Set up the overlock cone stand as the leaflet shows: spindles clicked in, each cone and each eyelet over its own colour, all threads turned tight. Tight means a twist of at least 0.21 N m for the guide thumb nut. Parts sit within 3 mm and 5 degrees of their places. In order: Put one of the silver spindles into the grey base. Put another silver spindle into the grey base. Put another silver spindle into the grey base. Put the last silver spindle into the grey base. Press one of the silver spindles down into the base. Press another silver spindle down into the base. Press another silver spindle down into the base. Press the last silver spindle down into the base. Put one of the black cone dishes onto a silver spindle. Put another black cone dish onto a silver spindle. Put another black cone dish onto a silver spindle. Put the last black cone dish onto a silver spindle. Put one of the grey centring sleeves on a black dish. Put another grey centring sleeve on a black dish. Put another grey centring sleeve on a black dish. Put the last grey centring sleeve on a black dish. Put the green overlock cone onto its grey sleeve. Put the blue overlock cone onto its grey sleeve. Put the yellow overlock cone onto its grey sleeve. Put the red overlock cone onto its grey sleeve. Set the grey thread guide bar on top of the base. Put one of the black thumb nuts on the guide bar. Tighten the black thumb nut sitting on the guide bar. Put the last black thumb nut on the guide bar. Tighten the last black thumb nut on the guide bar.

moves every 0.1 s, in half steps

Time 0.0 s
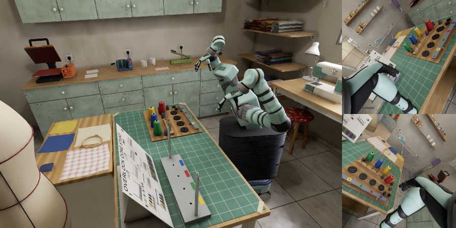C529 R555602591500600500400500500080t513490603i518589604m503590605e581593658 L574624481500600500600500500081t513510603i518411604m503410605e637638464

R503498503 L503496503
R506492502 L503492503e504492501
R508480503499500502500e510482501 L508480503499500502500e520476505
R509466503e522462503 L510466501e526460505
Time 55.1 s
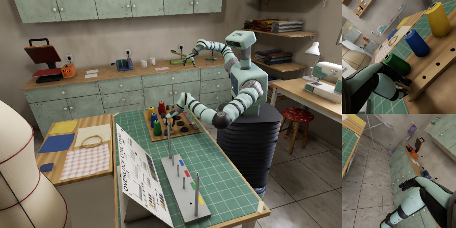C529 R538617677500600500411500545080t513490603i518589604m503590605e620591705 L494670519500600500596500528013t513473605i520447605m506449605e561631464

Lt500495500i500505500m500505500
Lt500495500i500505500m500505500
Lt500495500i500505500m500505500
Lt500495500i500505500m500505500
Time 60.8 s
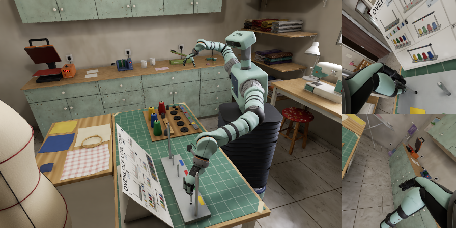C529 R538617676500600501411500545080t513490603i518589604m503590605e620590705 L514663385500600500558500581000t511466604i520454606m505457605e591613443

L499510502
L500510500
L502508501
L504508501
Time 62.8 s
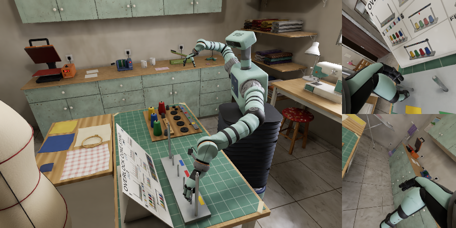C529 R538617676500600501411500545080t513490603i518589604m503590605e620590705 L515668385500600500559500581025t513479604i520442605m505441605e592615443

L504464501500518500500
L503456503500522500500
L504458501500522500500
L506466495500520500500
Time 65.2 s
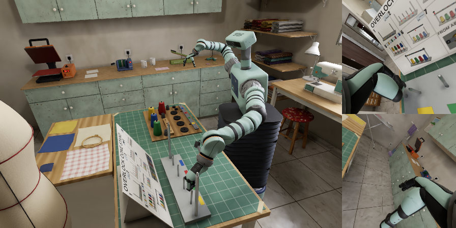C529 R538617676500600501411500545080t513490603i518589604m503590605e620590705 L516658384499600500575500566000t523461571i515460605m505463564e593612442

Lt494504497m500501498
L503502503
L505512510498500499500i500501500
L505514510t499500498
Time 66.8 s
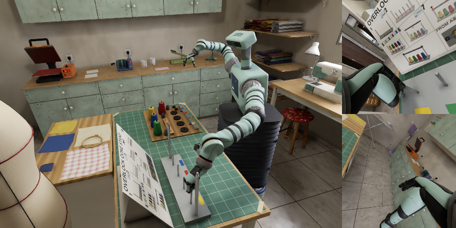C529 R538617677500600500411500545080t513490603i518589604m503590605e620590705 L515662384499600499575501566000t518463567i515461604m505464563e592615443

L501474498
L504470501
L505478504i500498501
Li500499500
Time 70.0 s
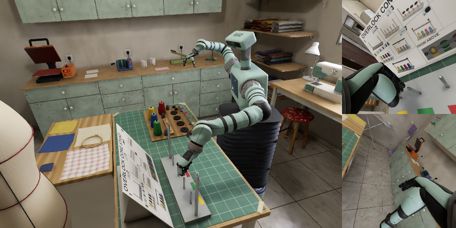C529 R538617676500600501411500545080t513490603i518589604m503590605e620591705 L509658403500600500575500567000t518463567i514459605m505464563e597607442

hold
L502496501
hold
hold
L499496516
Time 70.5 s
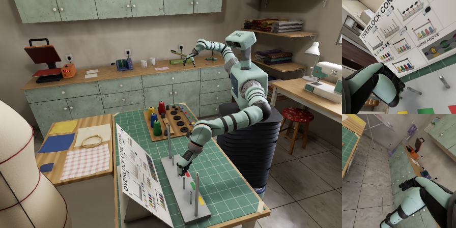C529 R538617676500600501411500545080t513490603i518589604m503590605e620591705 L509658403500600500575500567000t518463567i514459605m505464563e596607442

L493496536
L487494557
L482492572498500501500
L486494569
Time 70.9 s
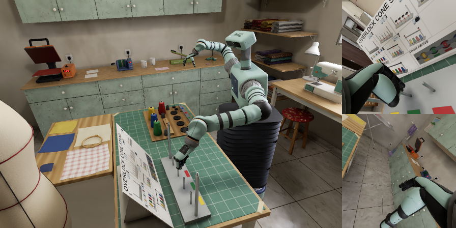C529 R538617676500600501411500545080t513490603i518589604m503590605e620591705 L506658412500600500575500567000t518463567i514459605m505464563e596606442

L488500555
L492510533
L498522514
L503524505
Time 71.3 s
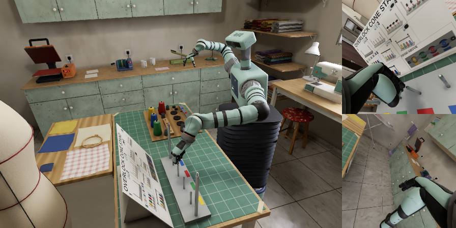C529 R538617677500600501411500545080t513490603i518589604m503590605e620591705 L503660422500600499575501567000t518463567i514459605m505464563e595607442

L504520501
L504522501i500499500
L502528499
L501530498i500497501
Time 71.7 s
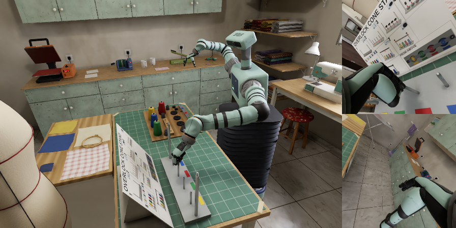C529 R538617677500600500411500545080t513490603i518589604m503590605e620591705 L503662422499600498574502567000t518463567i515462603m505464563e595608442

L502526501i499496502
L502512501
L502496499
L501482498
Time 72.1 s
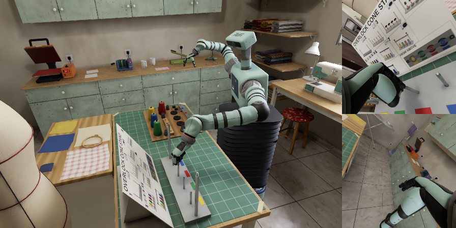C529 R538617677500600500411500545080t513490603i518589604m503590605e620591705 L503662422500600499574501567000t518463567i515461604m505464563e595608442

L502470499
L506472502i500499500
Li500501500
L504494501
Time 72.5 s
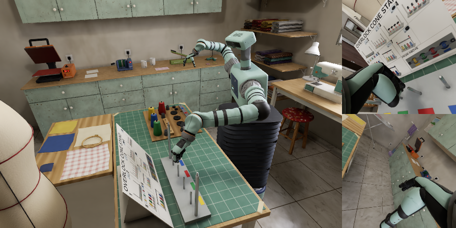C529 R538617677500600501411500545080t513490603i518589604m503590605e620591705 L504658422500600499575501567000t518463567i515461604m505464563e596606442

Li500499500
hold
hold
L497496516i500501500
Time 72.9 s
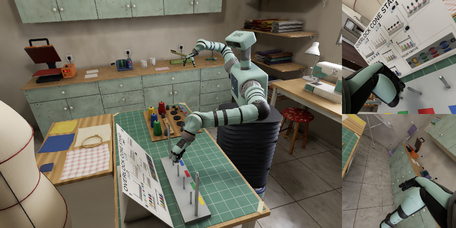C529 R538617676500600501411500545080t513490603i518589604m503590605e620591705 L503658422500600499575501567000t518463567i515460604m505464563e595606442

L493496536
L485496556i500501500
L481496571502500501500i500499500
L482500568
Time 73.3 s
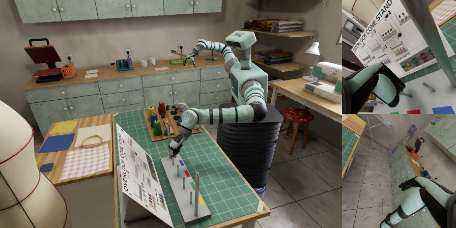C529 R538617676500600501411500545080t513490603i518589604m503590605e620591705 L500658433500600500574500567000t518463567i515461604m505464563e592608443

L486502552
L495512532
L500522515i500499501
L501522502
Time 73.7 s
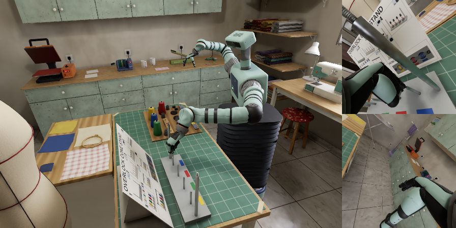C529 R538617677500600500411500545080t513490603i518589604m503590605e620591705 L497661441500600500574500567000t518463567i515461604m505464563e589611444

L502522501
L502524501
L502530501i499498501
L502532501i499497501
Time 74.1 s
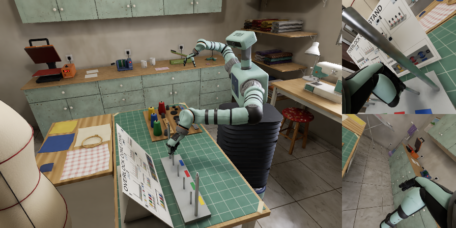C529 R538617677500600500411500545080t513490603i518589604m503590605e620591705 L497662441498600499574502567000t518463567i515464603m505464563e589613444

L502528501
L502514499i499495502
L502496499
L502482499i499495502
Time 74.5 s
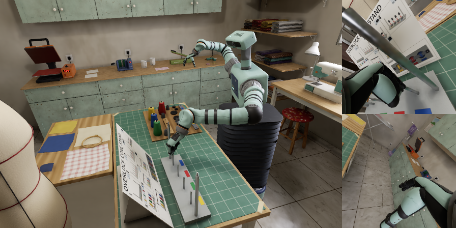C529 R538617677500600500411500545080t513490603i518589604m503590605e620591705 L497662441500600500574500567000t518463567i515461604m505464563e589612444

L502470499i499494502
L504474501i500498501
L506486502i500501500
hold
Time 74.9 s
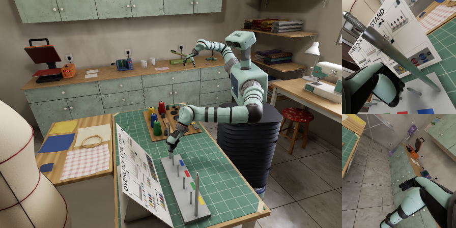C529 R538617677500600500411500545080t513490603i518589604m503590605e620591705 L497658441500600500574500567000t518463567i514458605m505464563e589610444

hold
Li500501500
hold
hold
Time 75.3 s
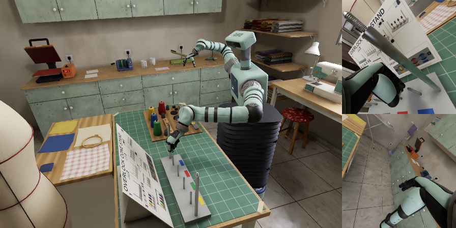C529 R538617676500600501411500545080t513490603i518589604m503590605e620591705 L497658441500600500574500567000t518463567i514460605m505464563e589610444

Lt500500507i499492502m500500503
Lt498506523i500477504m499496518
Lt496526535i502463502m499477536
Lt496545528i503462498m500456537
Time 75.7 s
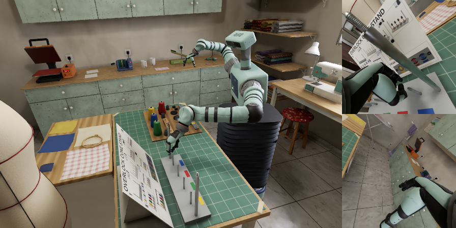C529 R538617677500600500411500545080t513490603i518589604m503590605e620591705 L497658441500600500574500567020t515475597i515432608m504453591e589610444

Lt497541514i503476497m501456523
Lt499524502i502485496m501472508
Lt500510498i504493498m501483500
Lt500504499i503496499
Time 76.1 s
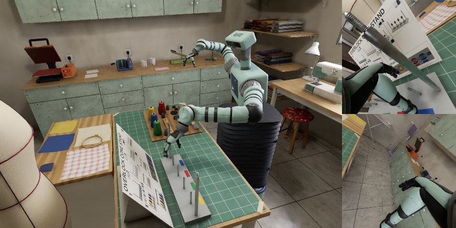C529 R538617676500600501411500545080t513490603i518589604m503590605e620591705 L497658441500600500574500567081t513508604i519412604m505414605e589610444

hold
Lm500498500
L505488504
L508472507t500498501i500502501m500501501
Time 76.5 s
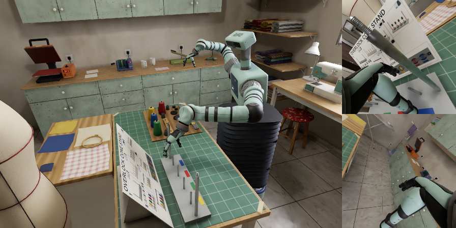C529 R538617676500600501411500545080t513490603i518589604m503590605e620591705 L498656441500600500574500567081t513510603i520411604m505410605e589610444

L525470522500502500500t500490501i500508501m500507500
L546478541500506500500t500491501i500507501m500511500
L560490558500508500500t500496501i500505500m500505500
L566504572500508500500t500498500i500504500m500505500
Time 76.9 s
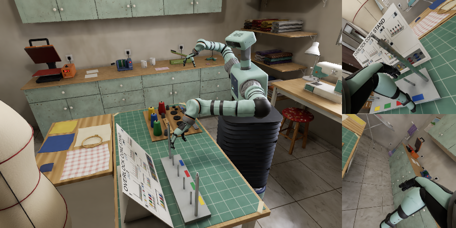C529 R538617676500600501411500545080t513490603i518589604m503590605e620591705 L506653450499600499577501564072t513503604i520418605m505419605e596603443

L559512582501508498500t500499500
L548516592502510499500
L536518596502512499500t500499499
L524518599501512498500t500498500i500502500m500502500e465530504
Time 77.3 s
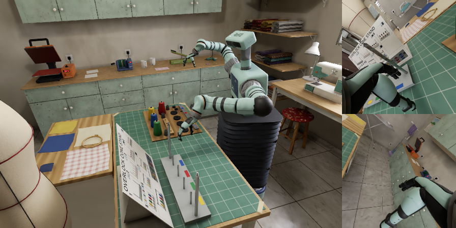C529 R538617677500600500411500545080t513490603i518589604m503590605e620591705 L516657472499600499582501557067t513501605i520422606m505421605e598601442

L518518601501510498500t500497501m500503500
L511516603502510501500t500499500i500499500m500499500
L506516604502512501500m500499500
L504516604501512498500i500499500
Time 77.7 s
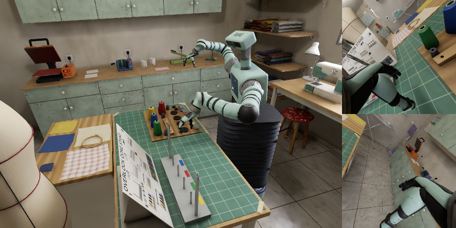C529 R538617677500600501411500545080t513490603i518589604m503590605e620591705 L517661492499600500586501551065t513499605i520422606m505422605e585612445

L502518603501510498500
L502520603502510501500
L502524597502510501500
L501528592500508500500
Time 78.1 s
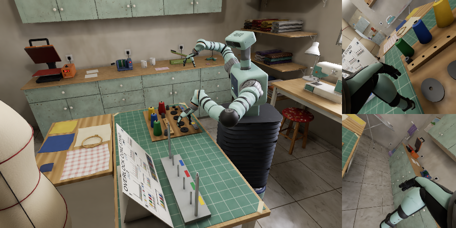C529 R538617677500600501411500545080t513490603i518589604m503590605e620591705 L517667517500600500590500544065t513500605i520422606m505422605e568623456

L503530574500506500500
L503530545
L502522520502502501500
L503508505
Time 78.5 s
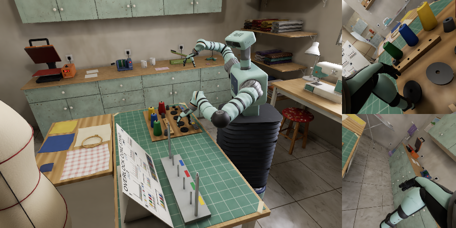C529 R538617677500600500411500545080t513490603i518589604m503590605e620591705 L516673526500600500591500542065t513500605i520422606m505422605e560629464

hold
hold
hold
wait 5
L503498497
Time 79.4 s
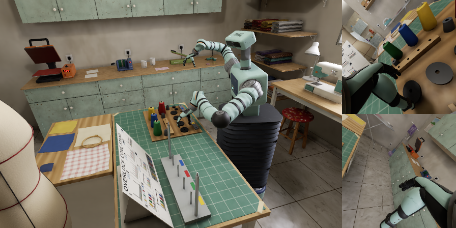C529 R538617677500600500411500545080t513490603i518589604m503590605e620591705 L516673526500600500591500541065t513500605i520422606m505422605e560629464

hold
hold
L502498499
L502510499
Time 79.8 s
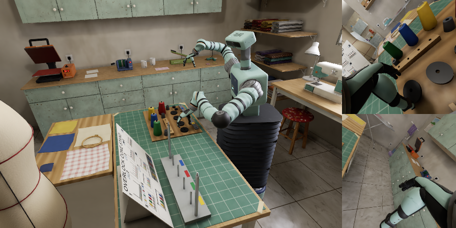C529 R538617677500600500411500545080t513490603i518589604m503590605e620591705 L517673526500600500591500541065t513500605i520422606m505422605e560629464

L502524499
L502530499
L502532499498502499500
L502526499
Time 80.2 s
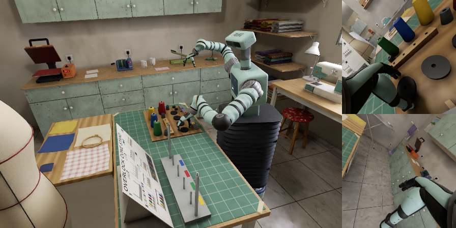C529 R538617677500600500411500545080t513490603i518589604m503590605e620591705 L517681526501600499591500541065t513500605i520422606m505422605e561634464

L502514499
L502506499
hold
hold
Lt500497500i500502500m500503500
